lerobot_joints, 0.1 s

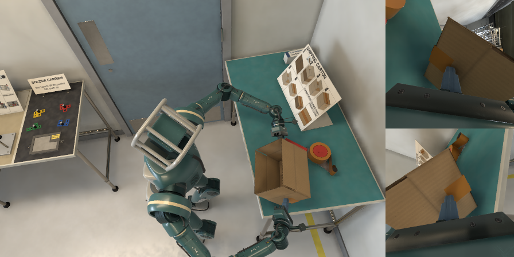R joints 49 37 -51 84 -65 51 -7, 552 -60 123, 20 92 -34, 48 -40 -78, 0. L joints 59 58 -68 79 -34 55 -29, 544 215 121, 25 -90 -35, -45 -43 78, 0. Torso joints 375. Base. Camera 321 -494 1468, -17 50 -85, 98 15 -11
{"right_j1.pos": 49.3, "right_j2.pos": 37.1, "right_j3.pos": -51.2, "right_j4.pos": 83.8, "right_j5.pos": -65.1, "right_j6.pos": 50.8, "right_j7.pos": -6.8, "right_grip.pos": 0, "left_j1.pos": 58.6, "left_j2.pos": 58.2, "left_j3.pos": -68.4, "left_j4.pos": 79.5, "left_j5.pos": -33.9, "left_j6.pos": 54.8, "left_j7.pos": -29.2, "left_grip.pos": 0, "t1.pos": 374.8, "forward.pos": 0.0, "left.pos": 0.0, "turn_left.pos": 0.0}

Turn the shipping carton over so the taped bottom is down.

{"right_j1.pos": 53.2, "right_j2.pos": 35.2, "right_j3.pos": -54.1, "right_j4.pos": 78.1, "right_j5.pos": -61.9, "right_j6.pos": 57.6, "right_j7.pos": 3.6, "right_grip.pos": 0, "left_j1.pos": 63.0, "left_j2.pos": 55.4, "left_j3.pos": -72.5, "left_j4.pos": 74.9, "left_j5.pos": -34.6, "left_j6.pos": 61.3, "left_j7.pos": -15.8, "left_grip.pos": 0, "t1.pos": 374.9, "forward.pos": 0.0, "left.pos": 0.1, "turn_left.pos": 0.0}
